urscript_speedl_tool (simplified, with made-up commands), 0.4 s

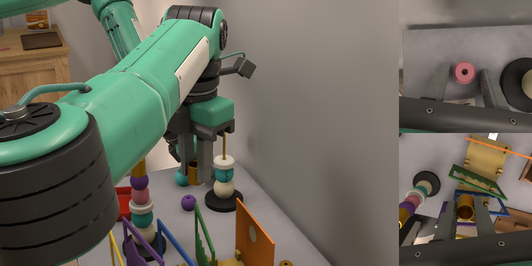R -12 392 677, -1 100 -1, 72 0 -70, 23. L 27 575 981, 57 82 7, 12 0 -99, 43. Camera 590, -1 44 90, 100 2 0

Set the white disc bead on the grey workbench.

right: speedl(in_tool([0.000, 0.000, 0.000, 0.00, 0.00, 0.00]), a=5)
right: rq_move(254)
left: speedl(in_tool([0.040, 0.006, -0.085, 0.00, 0.00, 0.00]), a=5)
left: rq_move(155)
